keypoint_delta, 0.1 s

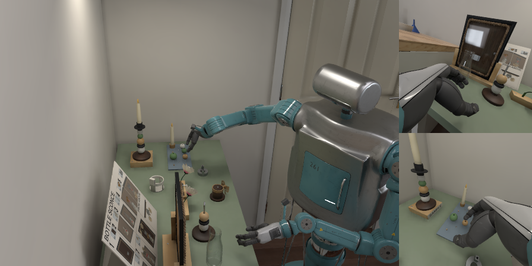R -38 926 1556, -49 87 -5, -11 -1 99, 30, tips 15 16 124, 15 78 125, 7 44 74. L 182 1001 1056, -73 49 47, 59 12 79, 54, tips 15 -12 124, 21 -81 125, 4 -81 125. Base. Camera 1068, 1 48 88, 100 -2 0

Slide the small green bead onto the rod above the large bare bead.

R493518539488500531510499522t500500500i500500500m500500499 L500501500t500500500i500500500m500500500 B500500500
